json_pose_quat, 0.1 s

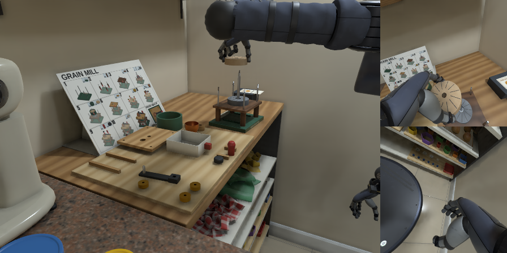R 96 -290 488, -37 0 -93, 93 0 -37, 60, tips 15 9 125, 21 84 126, 4 85 125, -12 85 122, -28 87 109. L 557 102 1181, 16 -33 -93, -90 -43 0, 82, tips 13 -1 125, 24 -98 126, 6 -98 126, -10 -43 56, -22 -42 51. Camera -155 956 1308, 71 -61 -35, -65 -76 -1
{"right": {"position": [0.096, -0.290, 0.488], "rotation": [0.135, -0.695, -0.694, 0.133], "gripper": 0.060, "thumb": [0.015, 0.009, 0.125], "index": [0.021, 0.084, 0.126], "middle": [0.004, 0.085, 0.125], "ring": [-0.012, 0.085, 0.122], "little": [-0.028, 0.087, 0.109]}, "left": {"position": [0.557, 0.102, 1.181], "rotation": [0.098, 0.831, -0.525, 0.157], "gripper": 0.082, "thumb": [0.013, -0.001, 0.125], "index": [0.024, -0.098, 0.126], "middle": [0.006, -0.098, 0.126], "ring": [-0.010, -0.043, 0.056], "little": [-0.022, -0.042, 0.051]}}

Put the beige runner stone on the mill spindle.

{"right": {"middle": [0.004, 0.084, 0.125], "little": [-0.027, 0.087, 0.109]}, "left": {"position": [0.565, 0.072, 1.174], "rotation": [0.102, 0.812, -0.552, 0.158], "gripper": 0.068, "thumb": [0.017, -0.042, 0.121], "index": [0.023, -0.078, 0.128], "middle": [0.006, -0.078, 0.124], "ring": [-0.011, -0.043, 0.056], "little": [-0.021, -0.041, 0.051]}}
